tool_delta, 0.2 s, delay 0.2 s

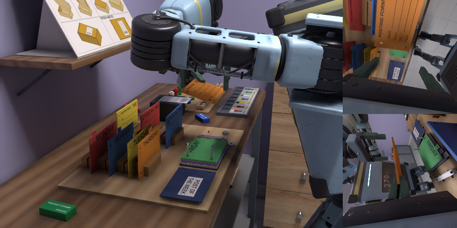R 94 306 1277, 36 18 -91, -27 96 9, 4. L 91 266 1088, 0 100 0, 95 0 -32, 110. Base. Camera 1357, 0 31 95, 100 0 0

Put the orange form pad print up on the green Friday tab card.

R523496559520500522496 L500500500 B500500500
